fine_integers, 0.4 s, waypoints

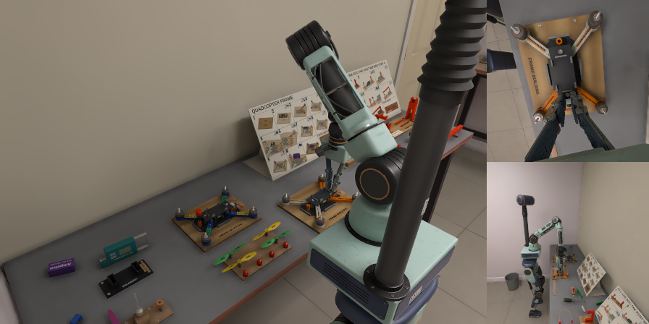R 346 -260 65, 0 0 -100, 99 12 0, 13. Base. Camera -277 664 833, 66 -54 -53, -64 -77 -1
34623,-26038,6455,-20817,-23513,-48,1310,0,0,0

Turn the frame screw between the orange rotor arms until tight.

34368,-26060,6453,-24409,-19766,-58,712,-3,24,0
